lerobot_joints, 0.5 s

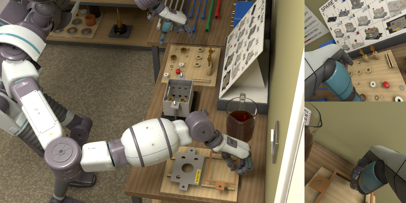R joints 103 52 -69 82 -123 60 -147, 928 -375 906, 5 0 -100, 100 -1 5, 2, tips 22 48 153, 30 69 155, 5 70 154. L joints 149 58 -115 134 62 -83 98, 623 216 1003, 0 0 -100, -94 -35 0, 80, tips 22 10 153, 22 -126 154, 8 -55 93. Torso joints 380. Base. Camera 934 -1412 2238, -19 69 -70, 98 20 -7
{"right_j1.pos": 102.8, "right_j2.pos": 51.7, "right_j3.pos": -68.7, "right_j4.pos": 81.7, "right_j5.pos": -122.8, "right_j6.pos": 60.0, "right_j7.pos": -147.1, "right_grip.pos": 1, "right_thumb_x.pos": 21.5, "right_thumb_y.pos": 47.7, "right_thumb_z.pos": 153.1, "right_index_x.pos": 30.5, "right_index_y.pos": 69.5, "right_index_z.pos": 154.7, "right_middle_x.pos": 5.4, "right_middle_y.pos": 70.1, "right_middle_z.pos": 154.2, "left_j1.pos": 148.6, "left_j2.pos": 57.9, "left_j3.pos": -114.6, "left_j4.pos": 134.0, "left_j5.pos": 62.4, "left_j6.pos": -83.1, "left_j7.pos": 98.2, "left_grip.pos": 67, "left_thumb_x.pos": 21.6, "left_thumb_y.pos": 10.2, "left_thumb_z.pos": 152.7, "left_index_x.pos": 21.7, "left_index_y.pos": -126.2, "left_index_z.pos": 153.8, "left_middle_x.pos": 8.2, "left_middle_y.pos": -54.5, "left_middle_z.pos": 93.4, "t1.pos": 380.1, "forward.pos": 0.0, "left.pos": 0.0, "turn_left.pos": 0.0}

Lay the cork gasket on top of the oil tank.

{"right_j1.pos": 103.0, "right_j2.pos": 51.7, "right_j3.pos": -68.6, "right_j4.pos": 81.8, "right_j5.pos": -122.6, "right_j6.pos": 60.4, "right_j7.pos": -147.2, "right_grip.pos": 0, "right_thumb_x.pos": 23.2, "right_thumb_y.pos": 64.3, "right_thumb_z.pos": 147.2, "right_index_x.pos": 29.5, "right_index_y.pos": 59.0, "right_index_z.pos": 150.3, "right_middle_x.pos": 5.9, "right_middle_y.pos": 64.5, "right_middle_z.pos": 151.6, "left_j1.pos": 148.6, "left_j2.pos": 57.9, "left_j3.pos": -114.6, "left_j4.pos": 134.0, "left_j5.pos": 62.3, "left_j6.pos": -83.1, "left_j7.pos": 98.2, "left_grip.pos": 67, "left_thumb_x.pos": 21.7, "left_thumb_y.pos": 10.2, "left_thumb_z.pos": 152.6, "left_index_x.pos": 22.0, "left_index_y.pos": -126.4, "left_index_z.pos": 153.8, "left_middle_x.pos": 8.2, "left_middle_y.pos": -54.5, "left_middle_z.pos": 93.2, "t1.pos": 380.0, "forward.pos": 0.0, "left.pos": 0.1, "turn_left.pos": 0.0}
